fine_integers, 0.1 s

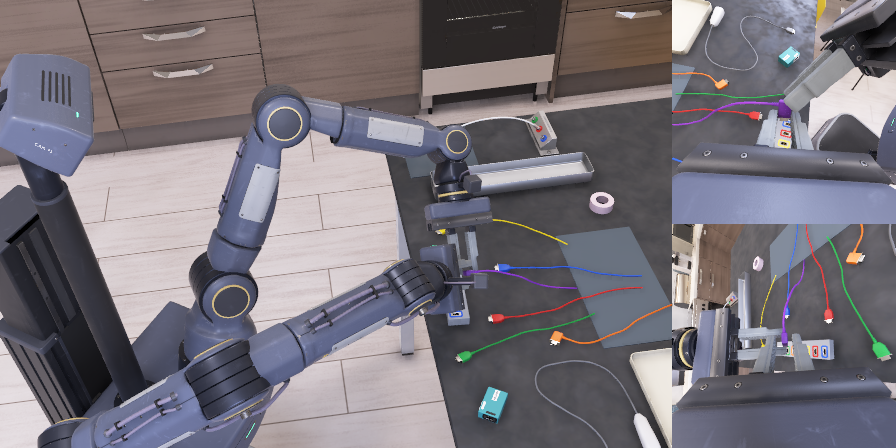R 463 386 139, 13 80 -59, 42 -58 -69, 22. L 452 416 121, 41 -58 -70, -77 -63 7, 18. Camera 790 -529 1204, -39 61 -69, 88 48 -7
46345,38622,13898,-21930,-4164,-3889,2201,45239,41592,12078,23528,-10680,9406,1790

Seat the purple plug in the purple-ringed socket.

46738,39501,13179,-21852,-4104,-3852,2201,45228,41571,12098,23521,-10682,9408,35
